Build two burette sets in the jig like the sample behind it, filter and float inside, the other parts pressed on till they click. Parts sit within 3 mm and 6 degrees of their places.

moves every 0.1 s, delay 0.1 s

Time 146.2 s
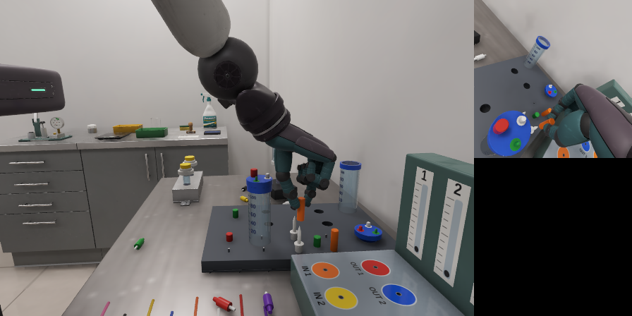C514 R526542355504600501595496531000t516536624i516557625m507545563r490543556l478541551e454418323

hold
hold
R499492500
R499484499
R500477498
R501474494
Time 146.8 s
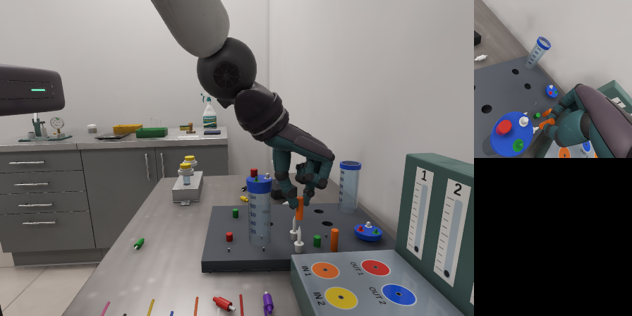C514 R526541356504600501595496531000t516536624i516557625m507545563r490543556l478541551e454417323

R503475483500500501500
R506478471499500502500
R507485463499500503500
R507491463499500503500
R506498470
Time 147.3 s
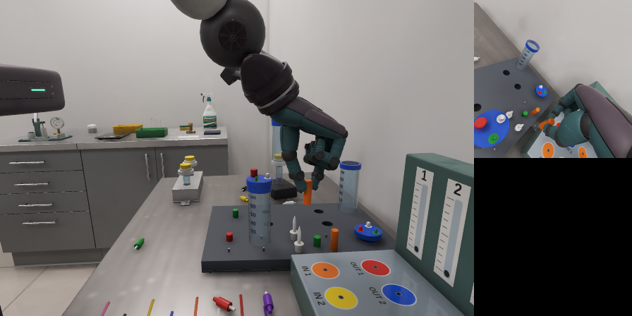C514 R528532348503600500595497531000t516536624i516557625m507545563r490543556l478541551e448413319

R504503478
R502504488500500501500
hold
hold
hold
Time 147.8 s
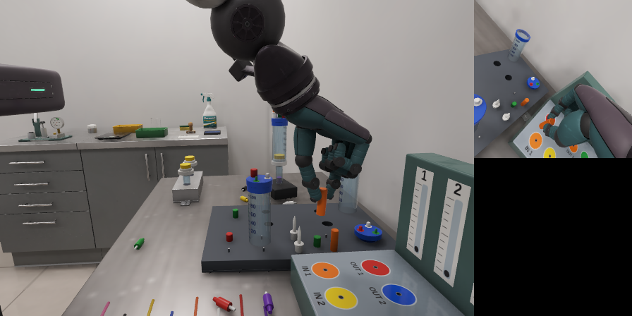C514 R530533340500600500595500531000t516536624i516557625m507545563r490543556l478541551e446416313

hold
R498499505
R496500512500500499500
R493506523501500498500
R491514532501499497500
R491520534501500497500
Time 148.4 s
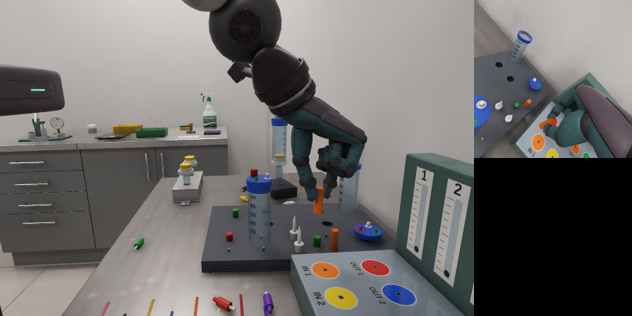C514 R529533343501600500595499531000t516536624i516557625m507545563r490543556l478541551e447415315

R491522532501500497500
R493520525501500497500
R494516517
R496510509
hold
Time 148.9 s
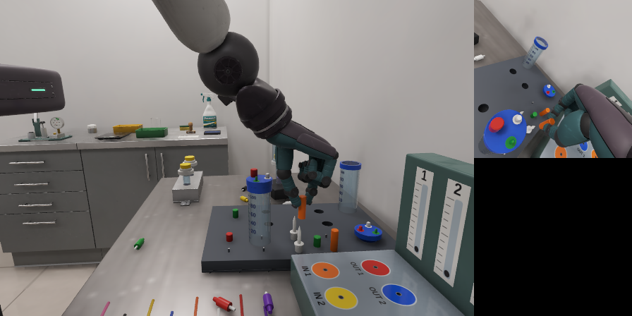C514 R526541354505600502595495531000t516536624i516557625m507545563r490543556l478541551e453418321

hold
R499500500
hold
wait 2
R499492500
R499485500
